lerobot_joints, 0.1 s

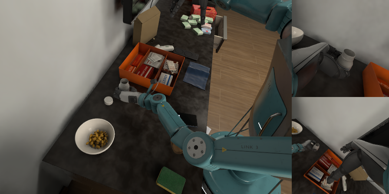R joints 102 46 -44 131 -112 115 -113, 530 -202 410, 0 0 -100, 100 0 0, 96, tips 15 -12 123, 21 106 124, 4 106 125. L joints 65 1 -74 53 -37 -39 165, 725 -62 59, 53 -71 -47, -80 -60 0, 46, tips 16 -13 124, 21 -73 125, 4 -74 125. Torso joints 50. Camera 524 443 679, 10 -62 -77, -95 -30 12
{"right_j1.pos": 101.8, "right_j2.pos": 45.8, "right_j3.pos": -43.7, "right_j4.pos": 131.4, "right_j5.pos": -111.8, "right_j6.pos": 114.9, "right_j7.pos": -113.0, "right_grip.pos": 100, "right_thumb_x.pos": 15.0, "right_thumb_y.pos": -12.0, "right_thumb_z.pos": 123.1, "right_index_x.pos": 21.2, "right_index_y.pos": 105.6, "right_index_z.pos": 124.3, "right_middle_x.pos": 4.0, "right_middle_y.pos": 106.3, "right_middle_z.pos": 125.3, "left_j1.pos": 64.7, "left_j2.pos": 0.6, "left_j3.pos": -74.3, "left_j4.pos": 53.4, "left_j5.pos": -36.7, "left_j6.pos": -38.6, "left_j7.pos": 164.9, "left_grip.pos": 48, "left_thumb_x.pos": 15.7, "left_thumb_y.pos": -12.7, "left_thumb_z.pos": 124.2, "left_index_x.pos": 21.4, "left_index_y.pos": -72.9, "left_index_z.pos": 125.2, "left_middle_x.pos": 4.1, "left_middle_y.pos": -74.1, "left_middle_z.pos": 125.1, "t1.pos": 49.7}

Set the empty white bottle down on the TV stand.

{"right_j1.pos": 101.8, "right_j2.pos": 45.8, "right_j3.pos": -43.7, "right_j4.pos": 131.4, "right_j5.pos": -111.8, "right_j6.pos": 114.9, "right_j7.pos": -113.0, "right_grip.pos": 100, "right_thumb_x.pos": 15.0, "right_thumb_y.pos": -12.0, "right_thumb_z.pos": 123.1, "right_index_x.pos": 21.2, "right_index_y.pos": 105.6, "right_index_z.pos": 124.3, "right_middle_x.pos": 4.0, "right_middle_y.pos": 106.3, "right_middle_z.pos": 125.3, "left_j1.pos": 64.0, "left_j2.pos": -1.4, "left_j3.pos": -74.1, "left_j4.pos": 48.3, "left_j5.pos": -41.1, "left_j6.pos": -36.6, "left_j7.pos": 169.0, "left_grip.pos": 32, "left_thumb_x.pos": 16.2, "left_thumb_y.pos": -26.9, "left_thumb_z.pos": 122.4, "left_index_x.pos": 21.0, "left_index_y.pos": -63.7, "left_index_z.pos": 123.4, "left_middle_x.pos": 4.2, "left_middle_y.pos": -69.0, "left_middle_z.pos": 124.0, "t1.pos": 49.8}
